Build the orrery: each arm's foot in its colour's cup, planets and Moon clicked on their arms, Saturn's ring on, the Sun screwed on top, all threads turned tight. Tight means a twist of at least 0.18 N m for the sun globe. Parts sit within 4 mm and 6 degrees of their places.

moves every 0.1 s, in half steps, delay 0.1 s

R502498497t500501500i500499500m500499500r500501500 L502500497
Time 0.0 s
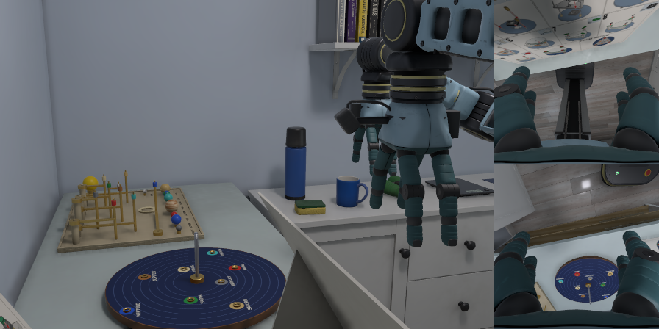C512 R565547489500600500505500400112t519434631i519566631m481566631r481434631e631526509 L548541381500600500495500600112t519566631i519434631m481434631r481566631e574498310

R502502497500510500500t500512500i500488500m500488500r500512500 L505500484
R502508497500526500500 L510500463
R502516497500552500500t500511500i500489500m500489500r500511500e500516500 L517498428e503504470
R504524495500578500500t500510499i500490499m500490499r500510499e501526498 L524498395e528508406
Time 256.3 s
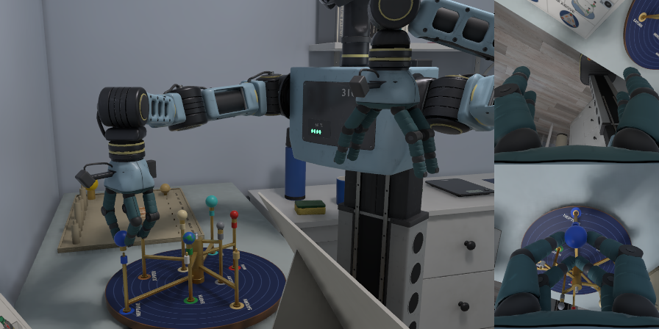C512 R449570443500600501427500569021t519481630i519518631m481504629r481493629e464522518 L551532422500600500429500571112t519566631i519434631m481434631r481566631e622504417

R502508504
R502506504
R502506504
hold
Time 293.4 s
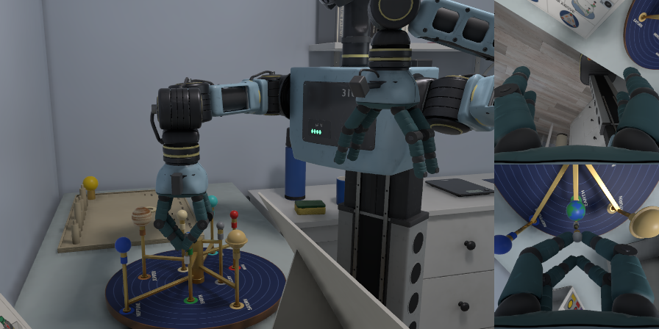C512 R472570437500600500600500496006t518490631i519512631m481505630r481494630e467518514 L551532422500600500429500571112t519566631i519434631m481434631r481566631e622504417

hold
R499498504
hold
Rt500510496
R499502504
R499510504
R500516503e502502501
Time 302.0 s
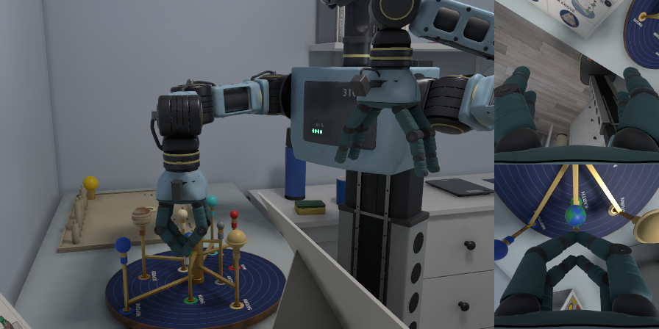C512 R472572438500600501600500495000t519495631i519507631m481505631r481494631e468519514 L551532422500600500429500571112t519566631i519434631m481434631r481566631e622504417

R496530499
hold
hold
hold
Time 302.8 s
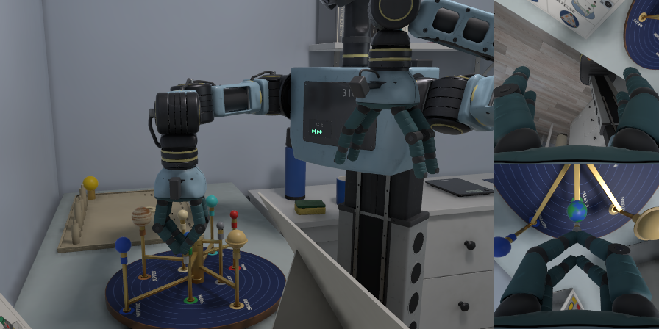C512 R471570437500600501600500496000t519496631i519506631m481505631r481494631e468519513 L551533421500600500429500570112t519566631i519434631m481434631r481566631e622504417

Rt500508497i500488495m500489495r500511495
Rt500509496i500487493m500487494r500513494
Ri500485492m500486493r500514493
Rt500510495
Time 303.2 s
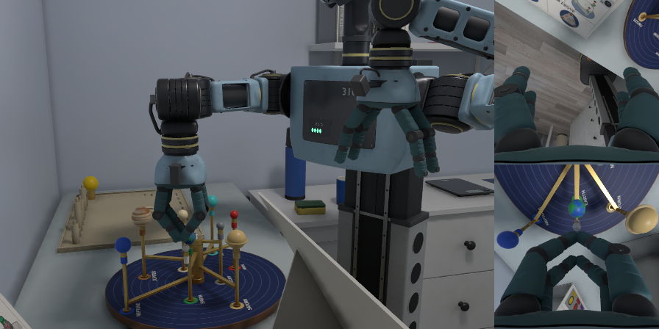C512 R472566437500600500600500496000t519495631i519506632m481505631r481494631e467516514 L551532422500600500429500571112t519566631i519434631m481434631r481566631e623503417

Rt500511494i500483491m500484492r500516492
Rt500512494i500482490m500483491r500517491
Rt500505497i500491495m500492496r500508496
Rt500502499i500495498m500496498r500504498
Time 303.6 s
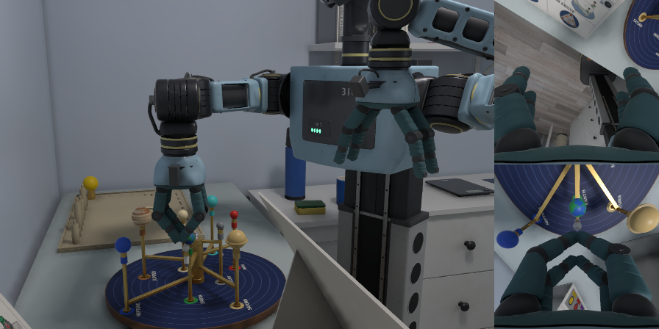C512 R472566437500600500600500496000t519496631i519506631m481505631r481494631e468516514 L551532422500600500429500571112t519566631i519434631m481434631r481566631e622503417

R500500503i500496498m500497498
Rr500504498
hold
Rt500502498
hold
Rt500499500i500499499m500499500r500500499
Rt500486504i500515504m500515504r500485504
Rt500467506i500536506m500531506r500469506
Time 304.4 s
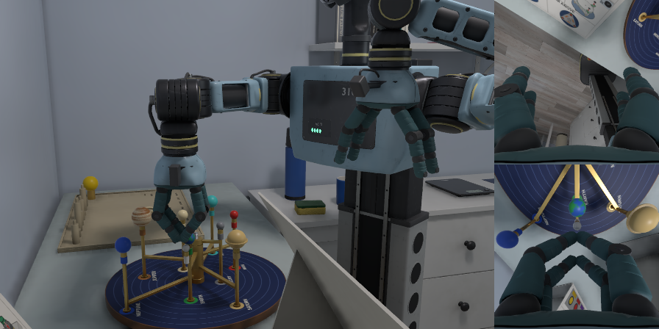C512 R472566437500600500600500496000t519494631i519507631m481506631r481493631e468516514 L551532422500600500429500571112t519566631i519434631m481434631r481566631e623503417

Rt500449502i500555501m500552502r500448502
Ri500542499r500452498
Rt500472495i500532493m500536494r500465494
Rt500485496i500516495r500483495
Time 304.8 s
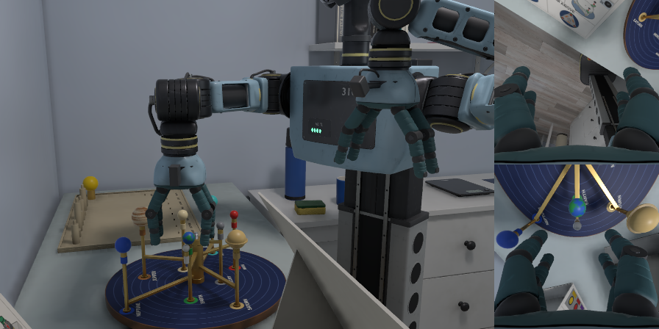C512 R472566437500600500600500496087t519448636i519551636m481548636r481450636e468516514 L551532422500600500429500571112t519566631i519434631m481434631r481566631e623503417

Rt500491497
hold
R500492507t500511499i500489499m500489499r500511499
R497476510498502499500t500513500m500488500r500512500
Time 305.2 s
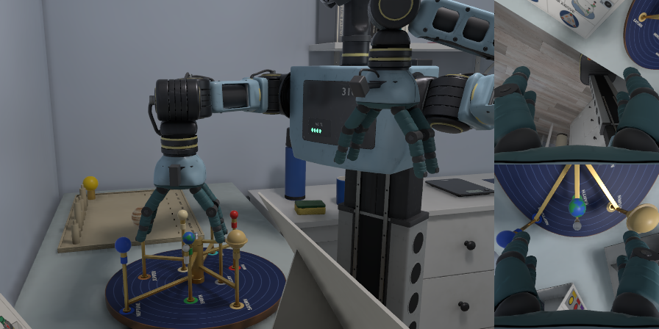C512 R472566437500600500600500496112t519433631i519567631m481566631r481434631e468516514 L551532422500600500429500571112t519566631i519434631m481434631r481566631e623503417

R489468534498506499500m500488500
R478470569500514500500t500510499i500490499m500489499r500510499
R465480606500524500500t500511499i500488500m500489500r500510500
R455492636500530500500t500511495i500488496m500488495r500511498e418502623
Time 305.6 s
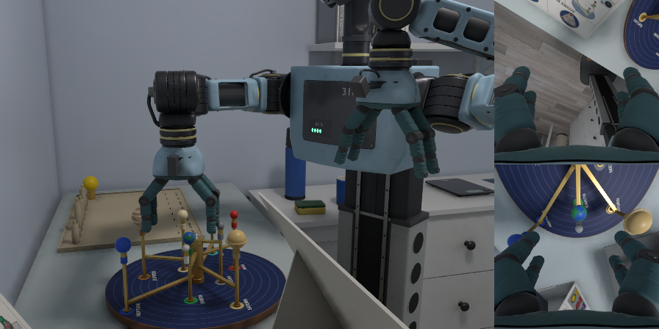C512 R471562441500600500600500493090t519447631i519554631m481553631r481446632e464515518 L551533422500600500429500571112t519566631i519434631m481434631r481566631e623503417

R450500657500536500500t500513487i500488489m500487488r500511491
R448504666501538498500t500515484i500484484m500484483r500513486
R448504669501538498500t500509493i500488493m500489493r500514491
R448506669504538498500t500508498i500483496m500485496r500518495
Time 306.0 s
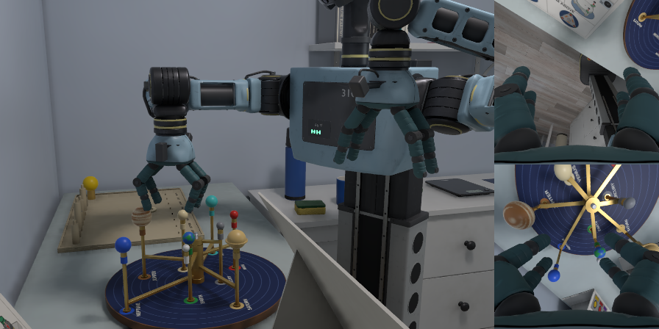C512 R463561464499600498597500475058t519465620i519538623m481537622r481460625e451515540 L551532422500600500429500570112t519566631i519434631m481434631r481566631e622504417

R447506668504538498500t500502497i500496495m500497496r500505494
R447506668503538500500i500499494m500499495e498502663
R447506668503538500500r500498494e515498666
R448506669503538500500t500506497i500493497m500492496r500508497e532496664
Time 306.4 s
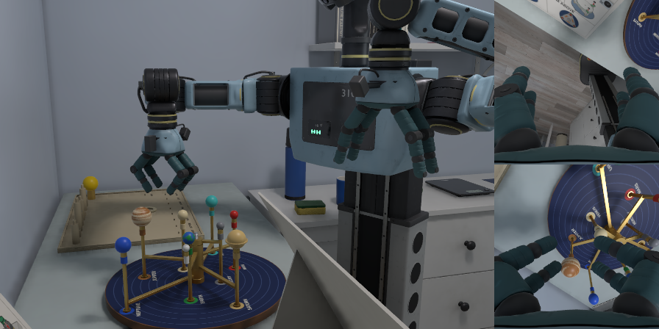C512 R455562490500600498589500455041t519471615i519528616m481528616r481471617e447517567 L551532422500600500429500570112t519566631i519434631m481434631r481566631e622504417

R448506669504538498500t500500499i500501499m500501499r500500498
R448506666503538500500
R448506666503538500500
R448506666503538500500
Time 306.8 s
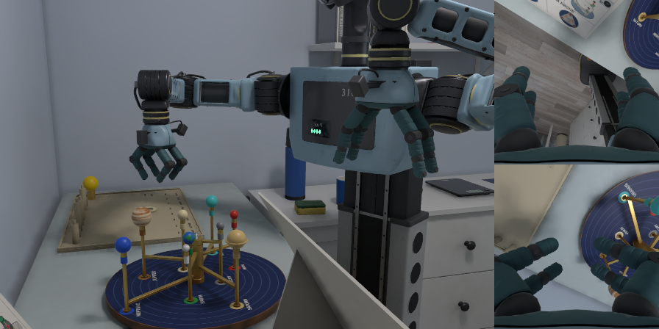C512 R446563517500600499578500437039t519472613i519527614m481527613r481473614e454517594 L551532422500600500429500570112t519566631i519434631m481434631r481566631e622504417

R448506666501538498500
R448506666501538498500
R448506666502538501500e596496585
R447506668502538501500e594500571
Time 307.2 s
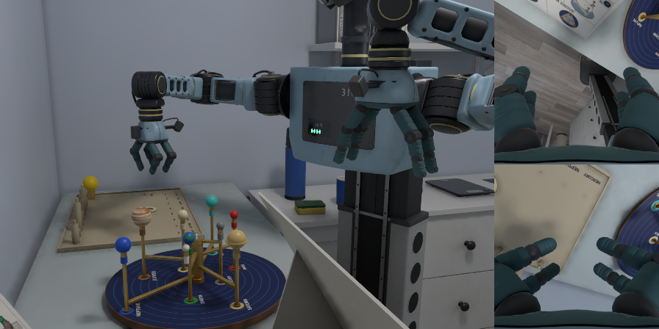C512 R438564544500600499563499422042t519471613i519530614m481529614r481471614e469515614 L551532422500600500429500570112t519566631i519434631m481434631r481566631e622504417

R448506669502540501500e586500555
R448506669503540500500e575500544
R450510663503538500500
R453518652503534500500
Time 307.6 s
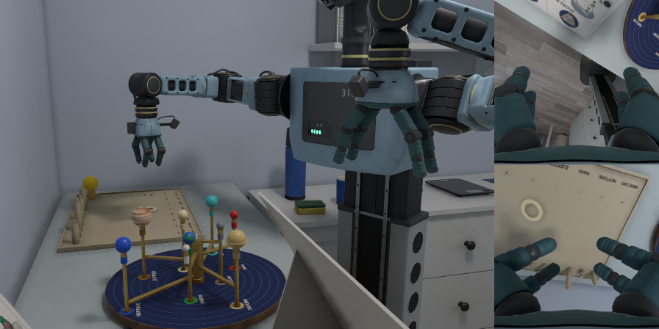C512 R429566570500600499545499411043t519471613i519530614m481529614r481471614e484515624 L551532422500600500429500570112t519566631i519434631m481434631r481566631e622504417

R462546627502528501500
R473582592502520501500
R485614556503512502500e502506501
R494630528e488510496
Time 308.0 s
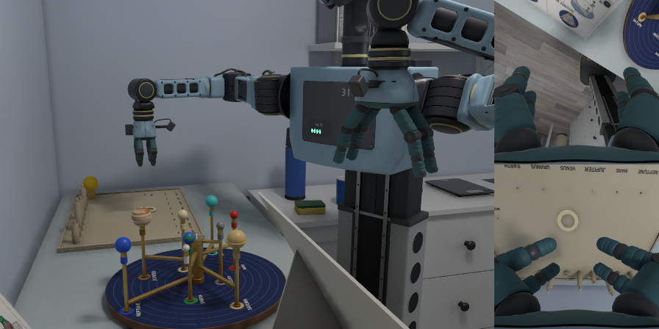C512 R422572591500600499529499404043t519471613i519530614m481529614r481471614e490514627 L551532422500600500429500570112t519566631i519434631m481434631r481566631e622504417

R499622512e486510495
R502600504
R503568502
R503536502
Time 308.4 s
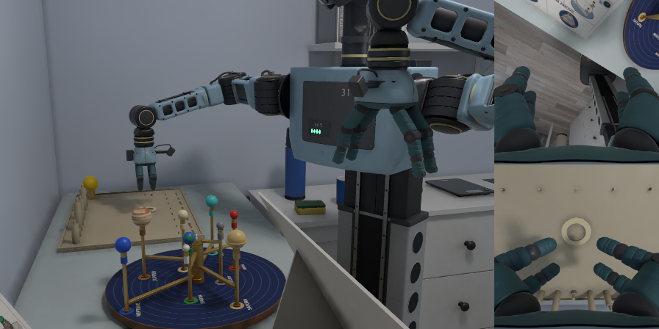C512 R421592595500600500527500404043t519471613i519530614m481529614r481471614e488516626 L550532422500600500429500570112t519566631i519434631m481434631r481566631e622504416

hold
hold
hold
hold
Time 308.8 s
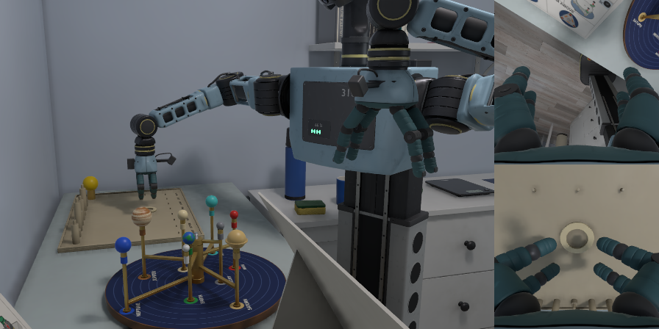C512 R421596595499600500527500404043t519471613i519530614m481529614r481471614e487516626 L551532422500600500429500570112t519566631i519434631m481434631r481566631e622504417

hold
hold
R504498498
R504496498
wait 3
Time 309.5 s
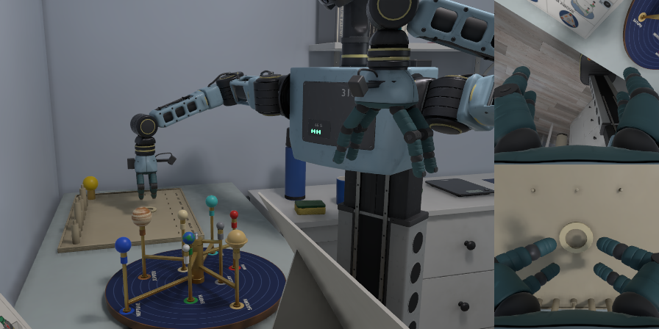C512 R422596595499600500527500404043t519471613i519530614m481529614r481471614e487516626 L551532422500600500429500571112t519566631i519434631m481434631r481566631e622504417

R500528500498502499500
R499556502
R499564502
R500552503
R503534502
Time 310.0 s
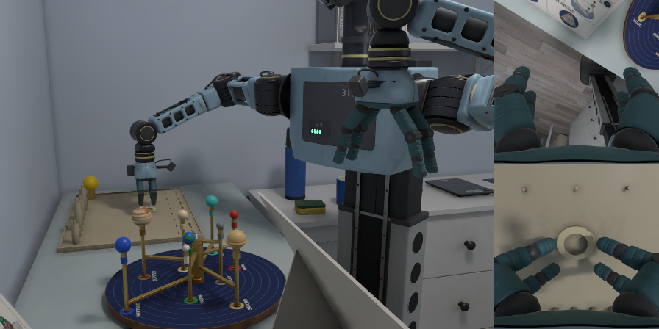C512 R421603595500600499526499403043t519471613i519530614m481529614r481471614e484517625 L551532422500600500429500570112t519566631i519434631m481434631r481566631e622504417

R504524501
R503516500
R502512501
hold
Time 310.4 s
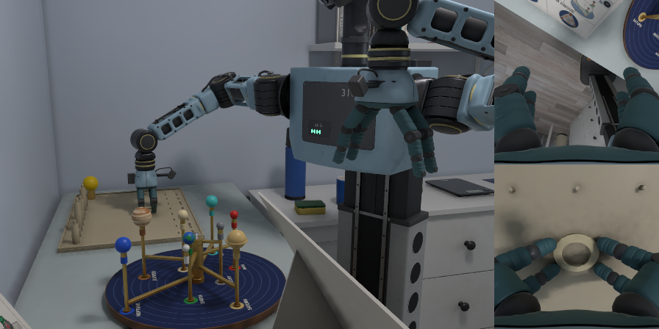C512 R421608595500600499526499403042t519471613i519530614m481529614r481471613e483517624 L551532422500600500429500571112t519566631i519434631m481434631r481566631e622504417

hold
hold
hold
Rt500503497i500497497m500497497r500503497
hold
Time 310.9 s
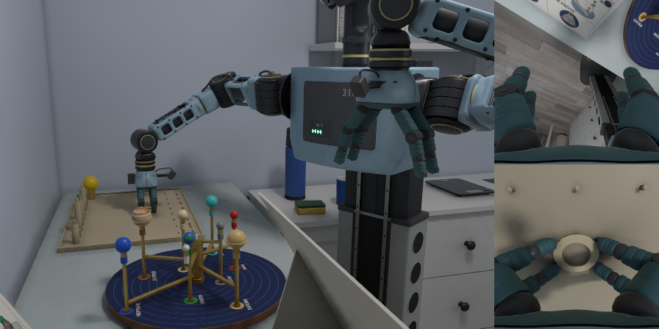C512 R421608595500600500526500403042t519471613i519529613m481529613r481471613e482517623 L551532422500600500429500570112t519566631i519434631m481434631r481566631e622504417

Ri500497497
R502504501i500499500m500499500r500501500
Rt500502500i500497500m500497500r500503500
Rt500503499i500495499m500495499r500505499
hold
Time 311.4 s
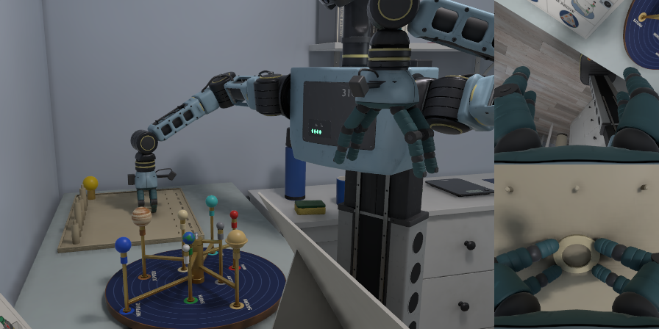C512 R421608595500600499526499403036t519474610i519526611m481526611r481474611e482517623 L551532422500600500429500570112t519566631i519434631m481434631r481566631e622504417

Ri500496499
hold
Rm500497499
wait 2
R502498501
R502494501
R502488501
R502482501i500496498m500496498
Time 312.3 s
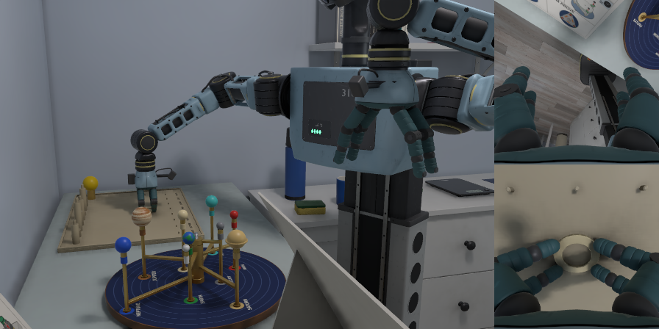C512 R421608595500600499526499403034t519475610i519525611m481525611r481475611e483517624 L551532422500600500429500570112t519566631i519434631m481434631r481566631e622504417

R502476501t500503499i500495498m500495498r500505498
R503470500i500494498m500494498r500506498e511500508
R503450500t500504498i500493497m500493497r500507497e520504510
R501426498t500505498m500492497
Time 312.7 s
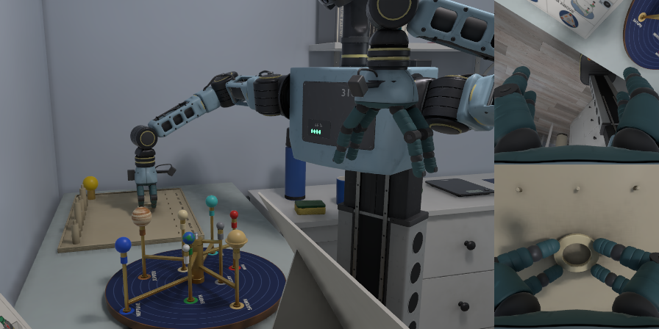C512 R421604595500600499526499403034t519475610i519525611m481525611r481475611e484516624 L551532422500600500429500571112t519566631i519434631m481434631r481566631e622504417

R502400497i500492496m500492496r500508496
R506386489500496500500
R512390464500490500500
R520406433501482498500
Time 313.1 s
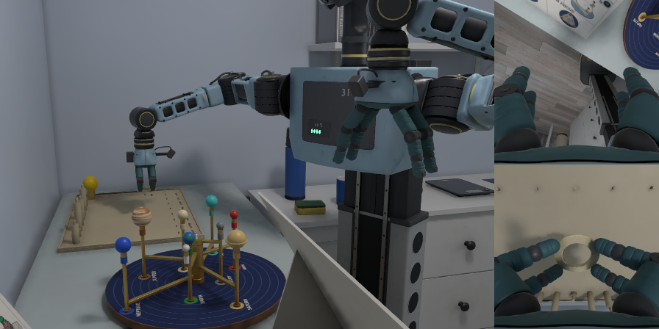C512 R421589594499600499527499404034t519475610i519525611m481525611r481475611e488516626 L551532422500600500429500571112t519566631i519434631m481434631r481566631e622504417

R531434396501472498500
R538458366501462498500e457504480
R546476349500458500500e444508471
R550482343498456499500e433510462
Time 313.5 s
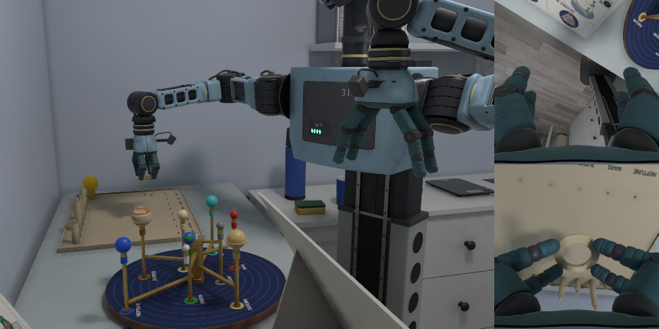C512 R426578577500600500542500409034t519475610i519525611m481525611r481475611e486515625 L551532422500600500429500570112t519566631i519434631m481434631r481566631e622504416

R555482344498456499500
R558482343498454499500
R561484346498454499500
R564484345498454499500
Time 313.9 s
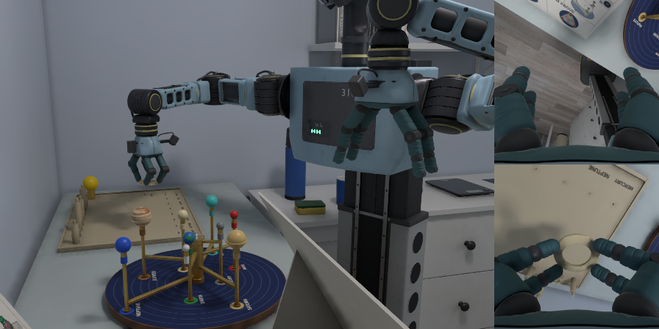C512 R435575548500600501565500424034t519475610i519525611m481525611r481475611e471516616 L551532422500600500429500571112t519566631i519434631m481434631r481566631e622504417

R568484346498456499500
R570484347497456500500
R574484348497454500500
R576484349498454499500e428500366
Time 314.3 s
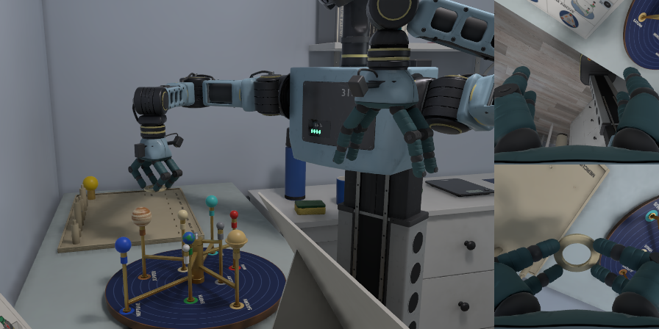C512 R443573527500600501580501440034t519475610i519525611m481525611r481475611e460517604 L551532422500600500429500571112t519566631i519434631m481434631r481566631e622504417

R580484350498454499500e438496353
R580484353498456499500
R584484355498454499500
R588482356498454499500
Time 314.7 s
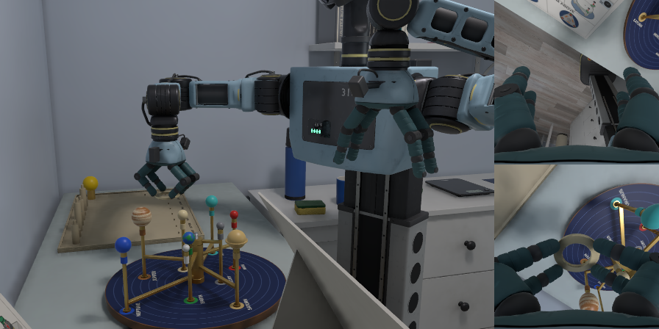C512 R455571503500600501592500462034t519475610i519525611m481525611r481475611e449517581 L551532422500600500429500571112t519566631i519434631m481434631r481566631e622504417

R591482358497454500500
R593484360497456500500e513490340 Le498502499
R596484362497456500500e528488343
R598484363498456499500e542486347
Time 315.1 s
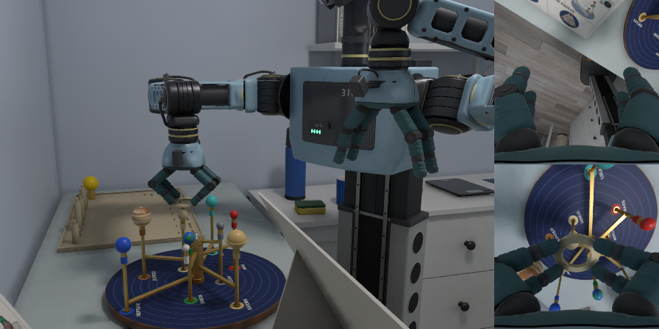C512 R469568479500600501599500486034t519475610i519525611m481525611r481475611e447517555 L551532422500600500429500571112t519566631i519434631m481434631r481566631e622504417

R601484366497456498500
R601484368497456498500
R596488379496458499500
R586494395497464500500
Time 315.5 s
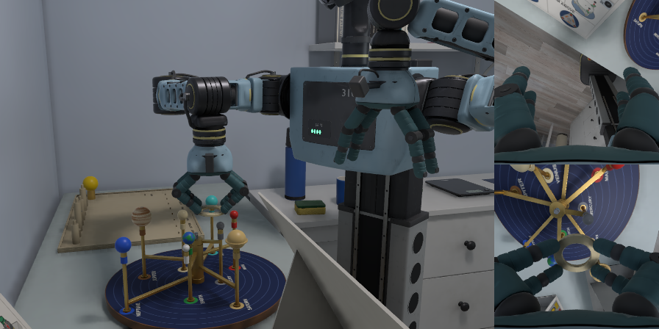C512 R484565457501600501599499511034t519475610i519525611m481525611r481475611e455515531 L551532422500600500429500571112t519566631i519434631m481434631r481566631e622504416

R564506425497474500500
R542518454497484500500
R520518480
hold
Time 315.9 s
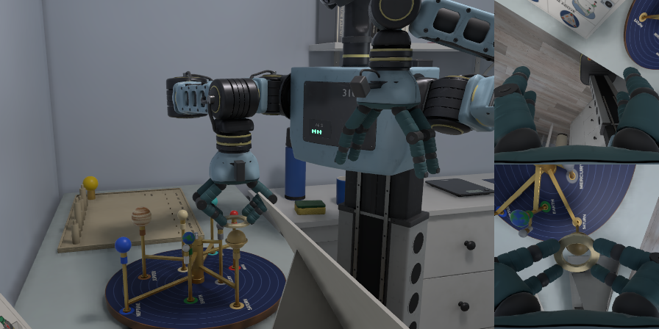C512 R494567445500600501597500525034t519475610i519525611m481525611r481475611e465515516 L551533422500600500429500571112t519566631i519434631m481434631r481566631e622504416

R503504500498498499500
R502500501498498499500
hold
hold
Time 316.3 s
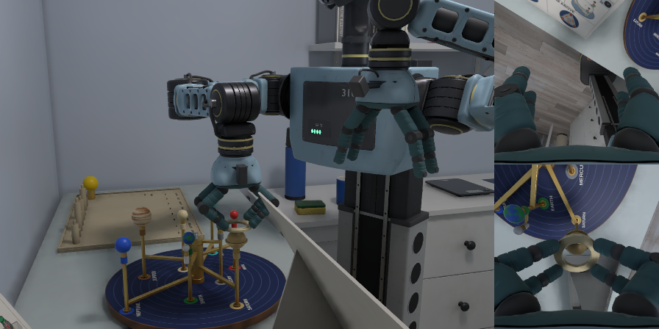C512 R495568444500600500597500526034t519475610i519525611m481525611r481475611e466516515 L551532422500600500429500571112t519566631i519434631m481434631r481566631e622504416

R499504504
R501508506
R501510506
R501510506
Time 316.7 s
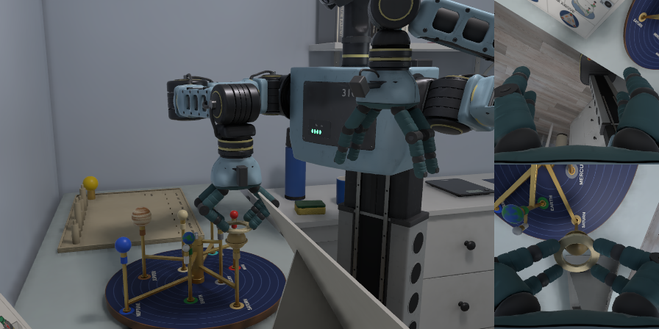C512 R495568444500600500596500526034t519475610i519525611m481525611r481475611e466516515 L551532422500600500429500570112t519566631i519434631m481434631r481566631e622504417

hold
R500504503
hold
hold
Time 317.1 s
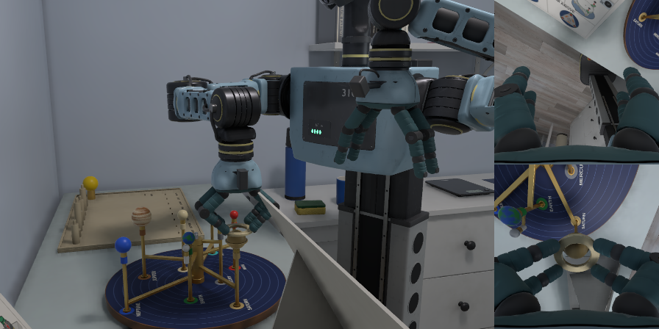C512 R495570444501600500596500526034t519475610i519525611m481525611r481475611e466517516 L551532422500600500429500571112t519566631i519434631m481434631r481566631e622504417

hold
hold
hold
R499498504
R498498506
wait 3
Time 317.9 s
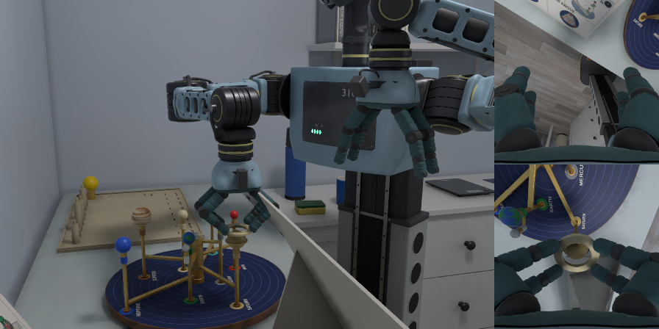C512 R495570445500600500596500526034t519475610i519525611m481525611r481475611e466517516 L551532422500600500429500571112t519566631i519434631m481434631r481566631e622504417

hold
R499502504
R498504506
R498508506
R499512504
R499514504
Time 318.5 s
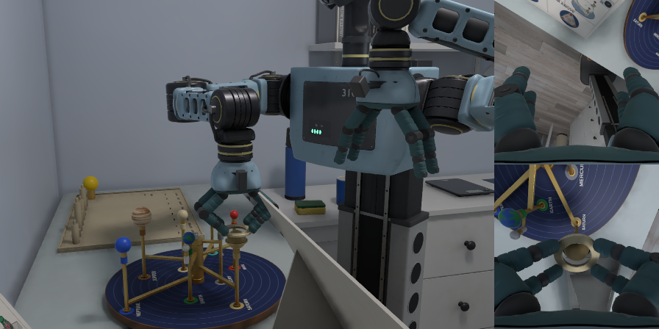C512 R494570445501600500596500526034t519475610i519525611m481525611r481475611e465517516 L551532422500600500429500570112t519566631i519434631m481434631r481566631e622504417

R500514503e501500498
R500512503
R500510503
hold
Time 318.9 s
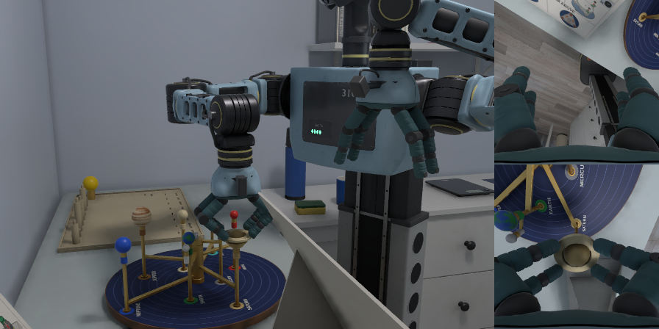C512 R494573445500600500596500526034t519475610i519525611m481525611r481475611e465518516 L551533422500600500429500570112t519566631i519434631m481434631r481566631e622504417

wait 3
Rt500502499i500496498m500496498r500504498
Rt500501500i500501500m500501500r500501500
Rt500499501i500501501m500501501r500499501
Rt500497503i500504504m500504504r500496504
